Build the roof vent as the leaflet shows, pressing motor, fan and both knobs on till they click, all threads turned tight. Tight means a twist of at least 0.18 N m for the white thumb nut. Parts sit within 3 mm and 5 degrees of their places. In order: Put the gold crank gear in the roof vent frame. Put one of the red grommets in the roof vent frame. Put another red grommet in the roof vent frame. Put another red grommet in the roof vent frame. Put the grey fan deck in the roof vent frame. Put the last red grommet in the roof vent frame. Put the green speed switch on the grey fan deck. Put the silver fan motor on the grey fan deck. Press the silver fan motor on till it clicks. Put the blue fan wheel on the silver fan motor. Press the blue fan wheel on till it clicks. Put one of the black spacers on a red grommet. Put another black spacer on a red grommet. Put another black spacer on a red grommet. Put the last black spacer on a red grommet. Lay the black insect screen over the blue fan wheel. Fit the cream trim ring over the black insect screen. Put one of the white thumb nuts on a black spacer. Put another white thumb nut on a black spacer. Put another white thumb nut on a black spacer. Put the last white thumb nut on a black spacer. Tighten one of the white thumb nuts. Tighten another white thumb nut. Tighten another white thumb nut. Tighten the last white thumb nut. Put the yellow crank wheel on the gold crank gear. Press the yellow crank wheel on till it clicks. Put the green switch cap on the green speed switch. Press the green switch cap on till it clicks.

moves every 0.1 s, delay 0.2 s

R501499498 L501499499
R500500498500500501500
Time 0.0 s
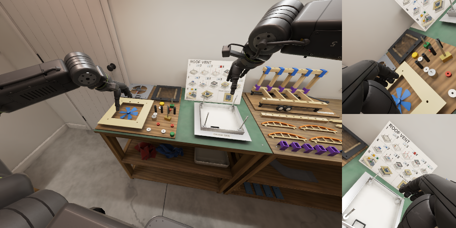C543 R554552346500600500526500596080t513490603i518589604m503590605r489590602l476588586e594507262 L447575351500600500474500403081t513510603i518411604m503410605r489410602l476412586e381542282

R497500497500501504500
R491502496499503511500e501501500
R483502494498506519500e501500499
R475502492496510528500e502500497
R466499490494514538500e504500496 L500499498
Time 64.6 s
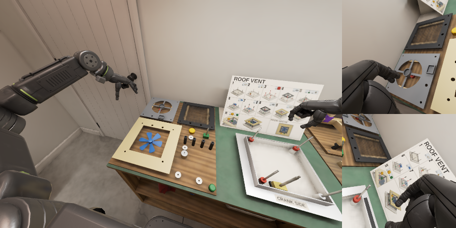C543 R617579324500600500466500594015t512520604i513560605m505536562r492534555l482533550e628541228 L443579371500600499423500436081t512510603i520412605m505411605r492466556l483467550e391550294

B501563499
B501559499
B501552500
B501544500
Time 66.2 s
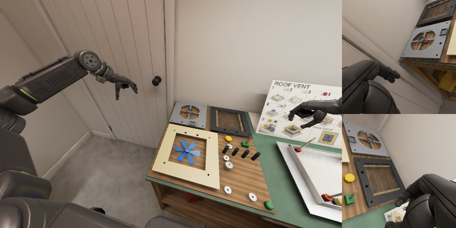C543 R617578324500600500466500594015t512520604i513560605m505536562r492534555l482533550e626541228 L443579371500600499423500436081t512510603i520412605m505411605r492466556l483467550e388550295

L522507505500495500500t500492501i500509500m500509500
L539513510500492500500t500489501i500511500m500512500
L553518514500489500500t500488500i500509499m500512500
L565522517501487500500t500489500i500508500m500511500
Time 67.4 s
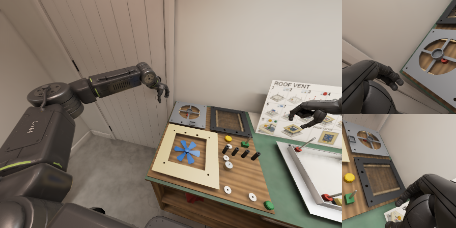C543 R617579323500600500466500594015t512520604i513560605m505536562r492534555l482533550e625541228 L490595384500600499448499414048t513491605i520430606m505430605r491466555l482467550e416551317

L576526519502484500500e591510512
L572525518502485500500
L564525517502486500500
L546525511501490500500
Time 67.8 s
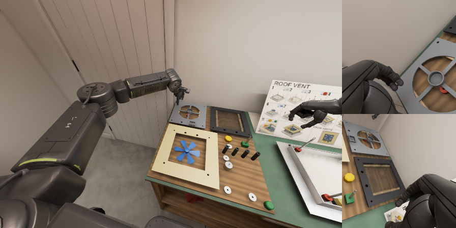C543 R617578323500600500466500594015t512520604i513560605m505536562r492534555l482533550e625541228 L517604391500600499465499406049t513491605i520430606m505430605r491466556l482467550e448555324

L528525506
L511519502501497500500
hold
hold
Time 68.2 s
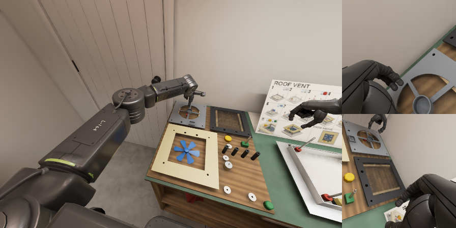C543 R617579323500600500466500594015t512520604i513560605m505536562r492534555l482533550e624541228 L529612394499600499474499404049t513491605i520430606m505430605r491466556l482467550e465559322

L499501499
hold
hold
L498511499500500499500i500499500
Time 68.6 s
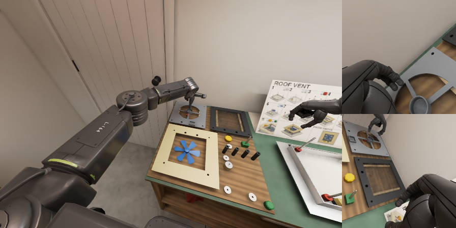C543 R617578323500600500466500594015t512520604i513560605m505536562r492534555l482533550e625541228 L529613395499600500474500403049t513491605i520430606m505430605r491466556l482467550e467560322

L497523499t500495500i500502500m500503500r501500499l500500499
L497533500501500499500t500499500i500501500m500501500r501500500l500499500
L497534500t500496500i500502500m500502500
L498524499t500501500i500500499m500499500l500500501
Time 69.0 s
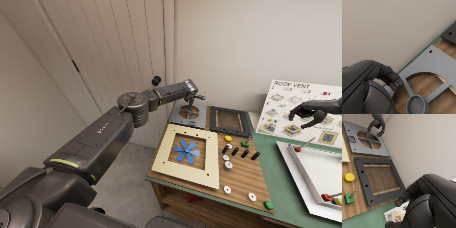C543 R617578323500600500466500594015t512520604i513560605m505536562r492534555l482533550e625541228 L529619395500600500474500403045t513489605i520431606m505432605r492466555l482467550e467563321

hold
Lt500502500i500499500
L498501498
hold
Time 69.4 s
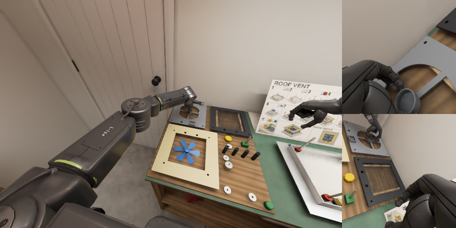C543 R617578323500600500466500594015t512520604i513560605m505536562r492534555l482533550e625541228 L529625395500600501474501403046t513489605i520431605m505431605r492466555l482467551e468567320

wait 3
L498499499
L496499499
hold
hold
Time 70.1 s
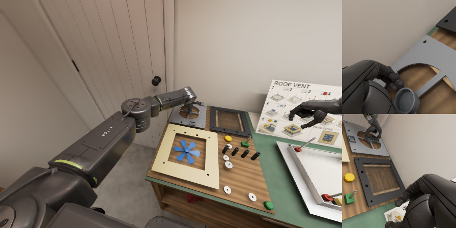C543 R617578323500600500466500594015t512520604i513560605m505536562r492534555l482533550e625541228 L529625395500600501474501403047t513490605i520431605m505431605r492466555l482467551e468567320

L498499498
hold
hold
L499499498t500499500i500501500m500501500
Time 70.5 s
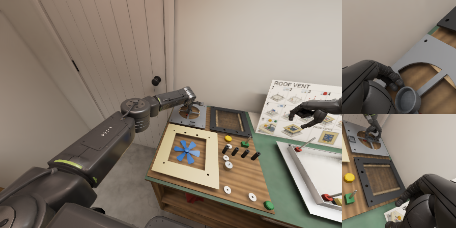C543 R617578323500600500466500594015t512520604i513560605m505536562r492534555l482533550e625541228 L528625395500600501474501403047t513490605i520431605m505431605r492466555l482467551e468567320

L500500498499500500500t500495500i500505500m500505500
hold
L500501498t500495500i500505500m500505500
L499501498t500496500i500505500m500505500
Lt500501500i500505500m500505500
L498500499500499500500i500503500m500506500
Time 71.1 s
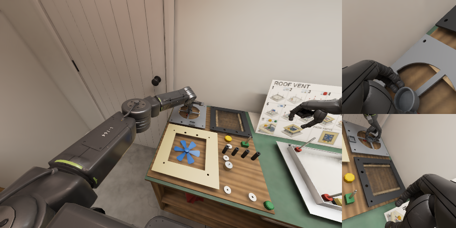C543 R617578323500600500466500594015t512520604i513560605m505536562r492534555l482533550e625541228 L529625395500600500474500403037t513486605i520436606m505436605r492466555l482467551e469567320

Lt501487498i499506499m500506498r500500499l500500499
Lt503471492i499511497m500510496r500500497l500500498
Lt504460485i498516495m499514494l501500498
L499499498500501500500t504463486m499515494l501500498
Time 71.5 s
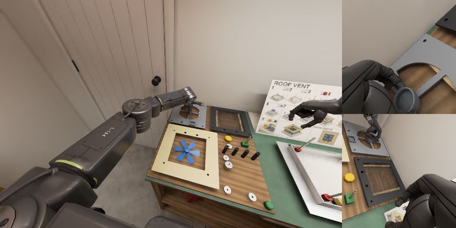C543 R617578323500600500466500594015t512520604i513560605m505536562r492534555l482533550e625541228 L529626395500600500475500403033t512486605i520440605m505440605r492466555l482467550e469567320

Lt504463485i498520494m499517493r499500498l501500498
L498499498t505464486m500518493r499500498
L498498498r500500498l500500498
L498493498
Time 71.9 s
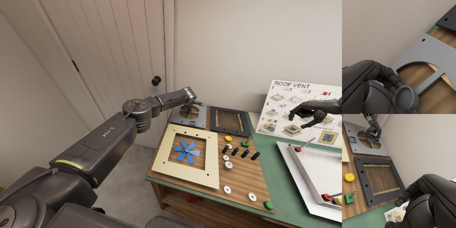C543 R617578323500600500466500594015t512520604i513560605m505536562r492534555l482533550e625541228 L529626395500600500474500403031t512482604i520438605m504440605r492466552l483467548e469567320

L497485497t504464485m501517493r500500498l500500498
L494474492
L489467484e469478509
L480469471r500499498l500499498e451476510
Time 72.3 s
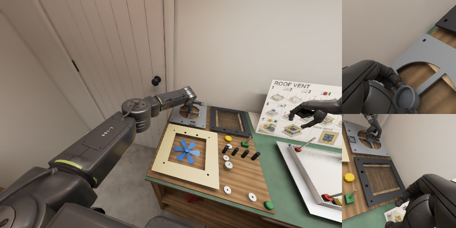C543 R617578323500600500466500594015t512520604i513560605m505536562r492534555l482533550e625541228 L529624395500600500474500403030t513483604i521439605m505441605r492466550l482467546e468567320

L471477458e439477508
L464487448
L461494443
L460498441
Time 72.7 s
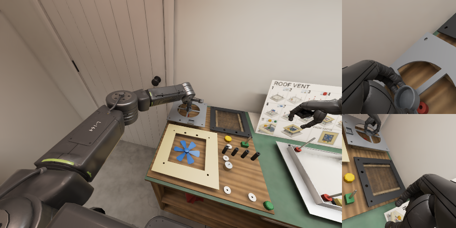C543 R617579323500600500466500594015t512520604i513560605m505536562r492534555l482533550e625541228 L524616388500600500474500403030t513483604i521439605m506440605r492466548l482466544e455560323

L460499441r500499499l500499499
L460499441499500500500e448494490
L460499441
L460499441
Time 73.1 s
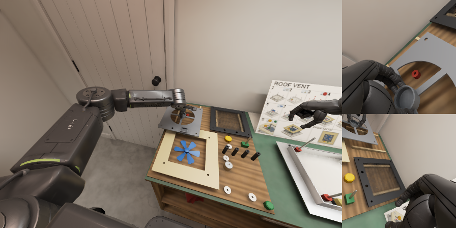C543 R617579323500600500466500594015t512520604i513560605m505536562r492534555l482533550e625541228 L513615371500600501474501403030t512483604i521439605m506440605r492465547l482466543e435558323

L461500441e457496485
L463500444e463490484
L465500448e468489485
L471499456e475486487
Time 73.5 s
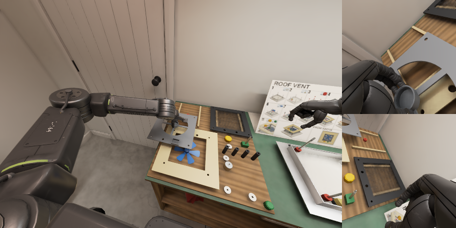C543 R617579323500600500466500594015t512520604i513560605m505536562r492534555l482533550e625541228 L501614353500600501474501403030t512483604i521439605m506440605r492465547l482465543e420556319

L477500466e482486490
L485500478t505464485r499499500e491489494
hold
hold
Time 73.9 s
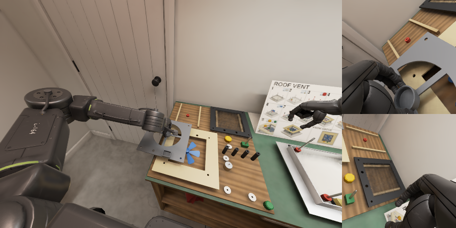C543 R617579324500600500466500594015t512520604i513560605m505536562r492534555l482533550e625541228 L492615339501600501474501403030t512483604i521439605m506440605r492465547l482465543e411553315

hold
hold
R489503506500503501500t501498500i500501500
R478507514500506502500
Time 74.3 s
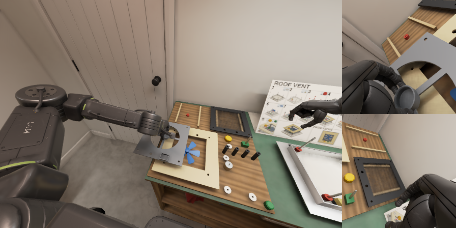C543 R617578324500600500466500594015t512520604i513560605m505536562r492534555l482533550e625541228 L490614336500600500474500403030t513483604i521439605m506440605r491464547l482465543e410551314

R462513526500510504500t500498500
R449518535501513506500e491488535
R439522542501516507500
R433524546502518508500
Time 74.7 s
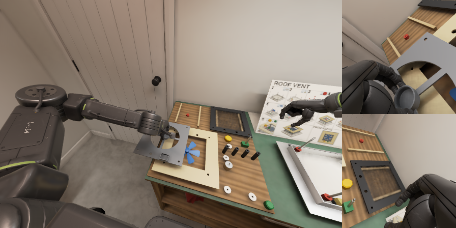C543 R608582330497600500474500597018t513518604i513561605m505536562r492534555l482533550e624539234 L490614337500600500474500403030t513483604i521439605m506440605r491464547l482465543e410551314

R430525548502519508500
R429526549502519509500 Lt506464485i496521494m499516494
R429525549502519509500e464491564
R429526549502519509500e458494565
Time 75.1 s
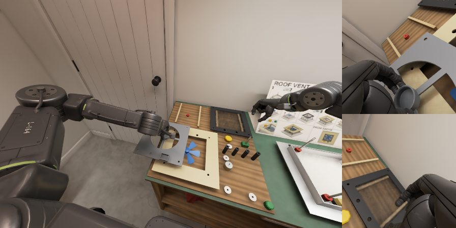C543 R588590345489599502494497600018t513518604i513561605m505537562r492534555l482533550e618535250 L490615336500600500474500403030t513483604i521439605m506440605r491464547l482465543e410551314

R429526549502519509500e452499565
R429526549502519509500
R429526549502519509500 Lt501464485
R428526549502520508500
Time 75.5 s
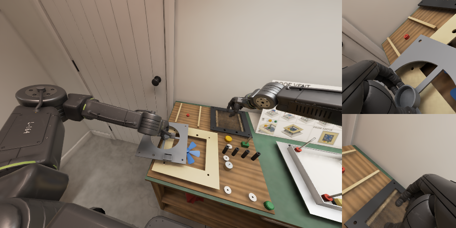C543 R569597359481598505512497599018t513518604i513561605m505537562r492534555l482533550e608534265 L490615336500600500474500403030t517483604i519438606m505441605r491464547l482465543e410551314

R428526549502520508500e431527553
R429525548503520508500e428536548
R432525546503519508500e426543540
R438525542502517508500e424544532 Lt500464485
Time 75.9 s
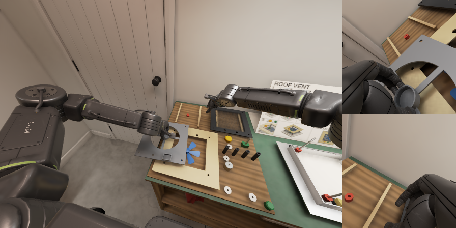C543 R544606376474596511534498594018t513518604i513561605m505537562r492534555l482533550e585541287 L490615336500600500474500403030t516483604i519438606m505441605r491464547l482465543e410551313

R454527530502513506500e438540522
R471527518e454532513
R487521507
R496512502501502501500
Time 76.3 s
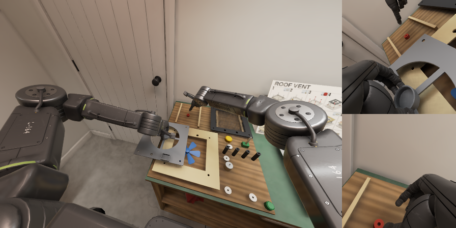C543 R529613387470594516547500588018t513518604i513561605m505537562r492534555l482533550e569551294 L490615336500600500474500403030t513482604i519438606m505440605r491464547l482465543e410551313

hold
hold
hold
hold
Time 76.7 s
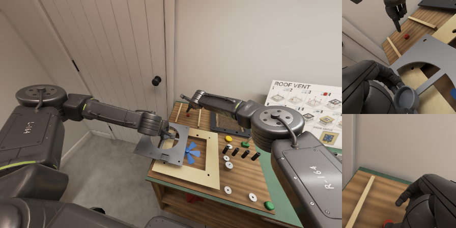C543 R527618389469593518550500587018t513518604i513561605m505537562r492534555l482533550e563556295 L490615336500600500474500403030t512482604i519438606m505440605r491464547l482465543e410551313

hold
hold
hold
R502498498
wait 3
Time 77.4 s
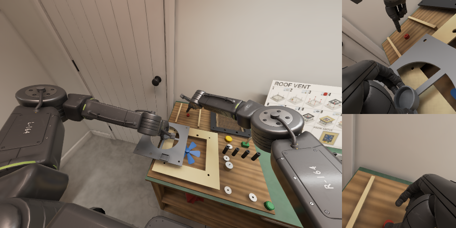C543 R527618389469593518550500587018t513518604i513561605m505537562r492534555l482533550e563556295 L490615336500600500474500403030t512482604i519438606m505440605r491464547l482465543e410551313

R502506497
R503514496t500505499i500495499m500500499
R504523496t500501500i500499500m499500500
R505528496t500504500i500496500
R504527496t500499501i500502501
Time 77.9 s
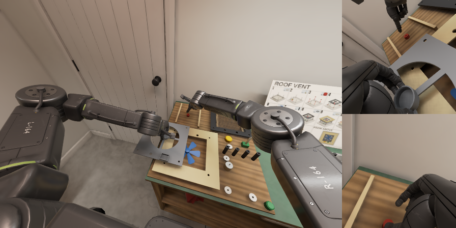C543 R527620389469593518550500587015t513520604i513558605m505537562r492534555l482533550e563558295 L490615336500600500474500403030t512482604i519438606m505440605r491464547l482465543e410551313

R503522497i500501500
R501514497
hold
hold
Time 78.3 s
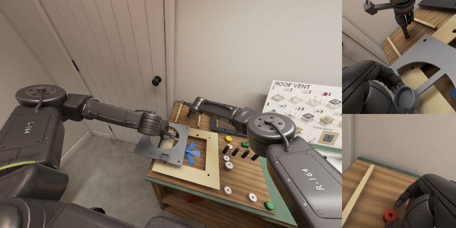C543 R528628388469593518550500587016t512519605i513559605m505536562r492534555l482533550e562563295 L490615336500600500474500403030t512482604i519438606m505440605r491464547l482465543e410551313

hold
hold
R499499500t500504500i499498500m501500500
R498500501t500506500i499496500e493510501
R498501501t500506500i500496500e493510500
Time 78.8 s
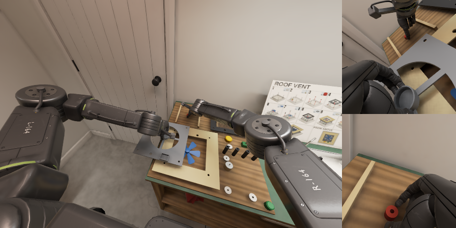C543 R528630388469593518550500587016t512519605i513559605m505537562r492534555l482533550e562563295 L490615336500600500474500403030t512482604i519438606m505440605r491464547l482465543e410551313

R499501500500500499500t500506500i500495500e494511500
R500501499t500505500i500495500e496510499
Ri500497500e497508499
Rt500505498i501496498
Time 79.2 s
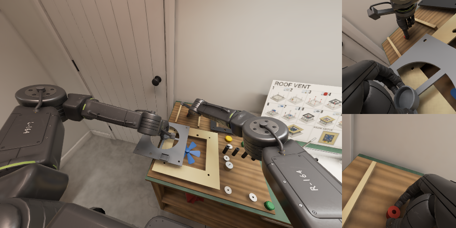C543 R528630389469594518550500587008t513526605i513555606m506536562r492534555l482533550e561566295 L490615336500600500474500403030t512482604i519438606m505440605r491464547l482465543e410551313

R501501498t500507497i501494498m500500497r500500498l501500498e499508498
Re499508499
R501500498t500508498i501492499r500500497
Rt500506499i501493499m500500497l500500498
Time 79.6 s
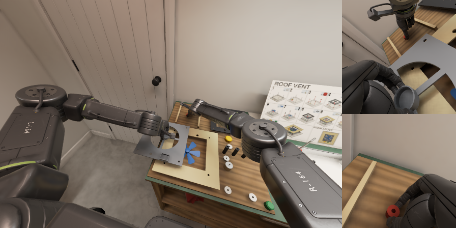C543 R528630389470594518550500587006t513527604i513554605m506537561r492534554l482533549e561568294 L490615336500600500474500403030t512482604i519438606m505440605r491464547l482465543e410551313

Rt500507498i501492498r500500498l500500498
Rt500509498i501491498m500500497r499500498
Rt500510497i501490497m500500497r499500498l500500498
Rt501511497i502489497r500500498 Lt505465485i498521493
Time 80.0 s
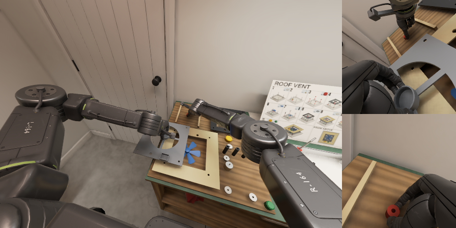C543 R528630389470594518550500587005t513527604i513553605m506537557r492534551l482533546e561568294 L490615336500600500474500403030t512482604i519438606m505440605r491464547l482465543e410551313

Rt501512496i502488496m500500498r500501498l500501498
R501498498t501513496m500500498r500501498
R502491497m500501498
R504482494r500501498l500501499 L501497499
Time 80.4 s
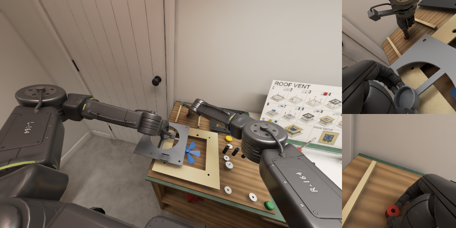C543 R528630389470594518550500587005t513528604i513553605m506537555r492534549l482533545e561568294 L490615336500600500474500403030t513483604i520439605m505440605r491464547l482465543e410551313

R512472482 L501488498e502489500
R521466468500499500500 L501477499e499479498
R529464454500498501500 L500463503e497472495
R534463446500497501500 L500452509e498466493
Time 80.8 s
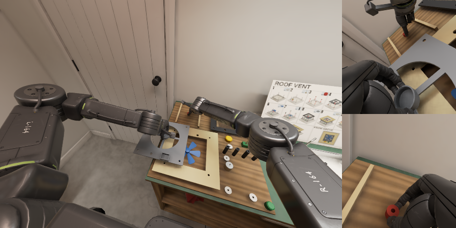C543 R530624385470594518550499587005t513528604i513553605m506538553r492535547l482534543e570563293 L490612336500600500474500403030t513483604i520439605m505440605r491464547l482465543e410548313

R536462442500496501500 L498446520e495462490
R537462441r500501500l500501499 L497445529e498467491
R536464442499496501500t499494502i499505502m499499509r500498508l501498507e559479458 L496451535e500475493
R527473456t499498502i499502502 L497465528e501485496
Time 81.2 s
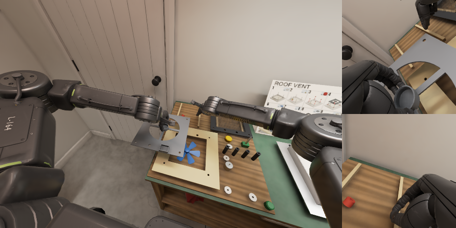C543 R539614371469593518547499588000t513536602i514545603m506538553r492535547l482534543e586555287 L489600340500600500474500403030t513483604i520439605m505440605r491464547l482465543e409540311

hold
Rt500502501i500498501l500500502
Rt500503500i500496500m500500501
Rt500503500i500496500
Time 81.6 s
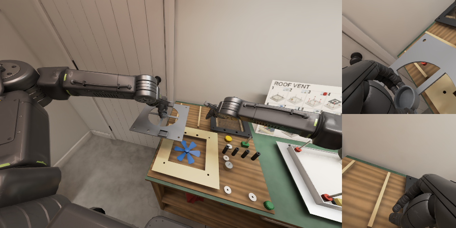C543 R547606359468593517545500589000t512534604i513547605m505537562r492533555l482532550e602550276 L488589349500600500474500403030t513483604i520439605m505440605r491464547l482465543e408534310

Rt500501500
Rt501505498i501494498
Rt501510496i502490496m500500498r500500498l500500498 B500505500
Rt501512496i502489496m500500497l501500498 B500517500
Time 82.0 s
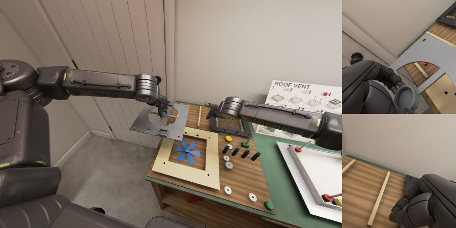C543 R547606358468593516545500589000t512535605i514545606m505536562r492533555l482532550e602549276 L488589349500600500474500403030t513483604i520439605m505440605r491464547l482465543e408534309

Rt501504499i501496499r500500497l501500498 B499533500
Rt501504499m500500497l501500498 B499546500
Rt501503499i501496499m500500497r500500498 B499554501
Rr500501499l500501499 B499556501
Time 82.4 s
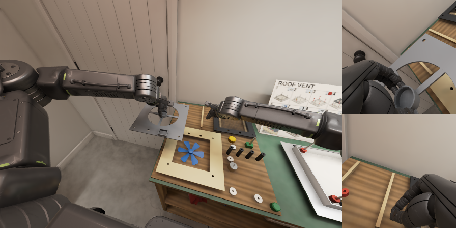C543 R546606359467593516545500589000t512536604i514545606m505536559r492533553l483532548e602549276 L487589349499600500474500403030t513483604i520439605m505440605r491464547l482465543e408534309

Rr500501499 B499553500
B500544500
Rl500501499 Lt503464485 B500531500
B500515500
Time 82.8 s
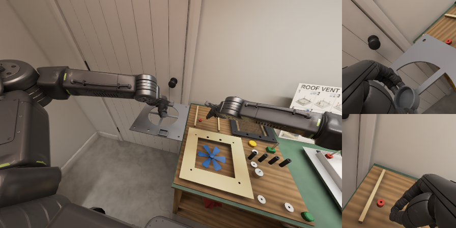C543 R548606358468593516545500589000t513536604i515545606m505536557r492534551l483533547e606549275 L489589349501600500474500403030t513483604i520439605m505440605r491464547l482465543e412534308

hold
hold
hold
hold
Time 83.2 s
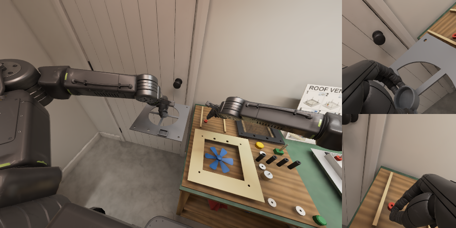C543 R548606358468593516545500589000t513536604i515545606m505536557r492534551l482534546e603549275 L489589349500600500474500403030t512482604i520439605m505440605r491464547l482465543e410534309

hold
hold
hold
Ri500497498
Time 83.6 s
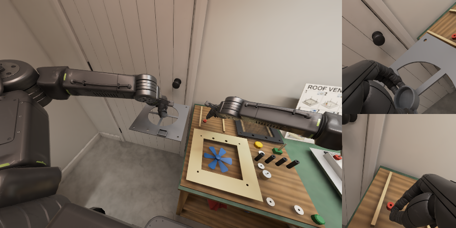C543 R547606358468593516545500589000t513536604i515545606m505536557r492534551l482534546e603549276 L489589349500600500474500403030t512482604i520439605m505440605r491464547l482465543e409534309

hold
hold
Rt500503498
hold
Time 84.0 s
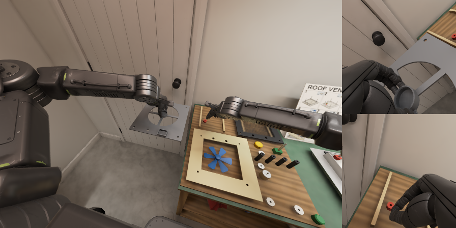C543 R547606358468593516545500589000t513536604i514545605m505536557r492534551l482534546e602549276 L488589349500600500474500403030t512482604i520439605m505440605r491464547l482465543e408534309

hold
R501491500500498499500t500502499i500498499m500500501
R501484503500496498500t500495501i499504501m500500502r500500502l500500501
R502488510499490494500t500486501i499513501m500501503r500500503
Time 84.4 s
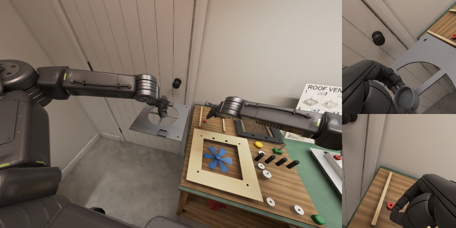C543 R547606358468593516545500589000t512536603i514545605m505536557r492534551l482534546e602549276 L488589349500600500474500403030t512482604i520439605m505440605r491464547l482465543e408534309

R503498516499484490500t500482501i499517501m500501503
R505509522498478486500m500500502l500500501
R506514526498475484500i499507500m500500502r500500502l500500501
R506517527498473483500l500500501
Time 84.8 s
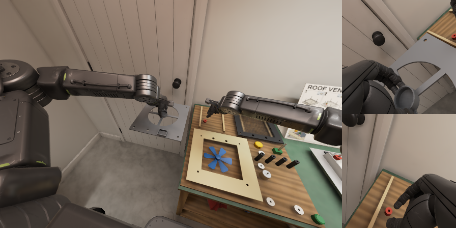C543 R548603362473595512534499594013t512522605i513558606m505537560r492534554l482534547e601548277 L488589349500600500474500403030t512482604i520439605m505440605r491464547l482465543e408534309

R506518527498473483500l500500501
R506518526498474483500m500500501l500499502
R506519523498477485500t500501500
R504521516499483489500e478513514
